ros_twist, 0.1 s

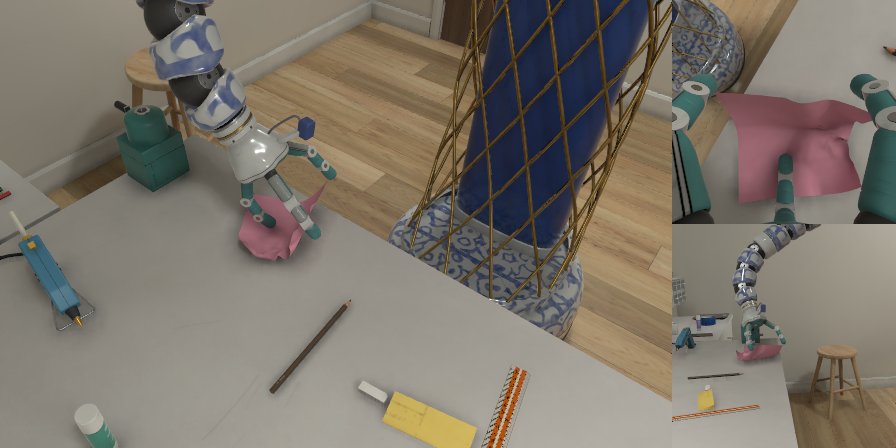R 674 -70 46, -26 46 -84, 96 7 -26, 125, tips 0 -76 146, 65 38 147, -51 32 147. Camera 1129 370 618, -56 -46 -69, -64 77 1

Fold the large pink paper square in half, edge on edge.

twist: {linear: {x: -0.008, y: 0.020, z: -0.001}, angular: {x: -0.19, y: -0.09, z: 0.01}}
gripper: {position: 0.142}
thumb: {thumb_x: 0.000, thumb_y: 0.000, thumb_z: 0.000}
index: {index_x: 0.000, index_y: 0.000, index_z: 0.000}
middle: {middle_x: -0.010, middle_y: -0.009, middle_z: 0.004}
